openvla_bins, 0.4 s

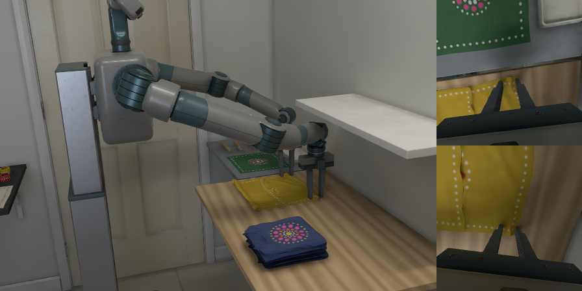R 382 194 1815, 5 95 30, 96 -12 23, 35. L 302 123 2052, 5 95 30, 97 -12 23, 35. Base. Camera 764, -5 -95 -30

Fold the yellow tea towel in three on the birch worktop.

124 129 127 128 128 128 57 125 129 127 128 128 128 57 128 128 128
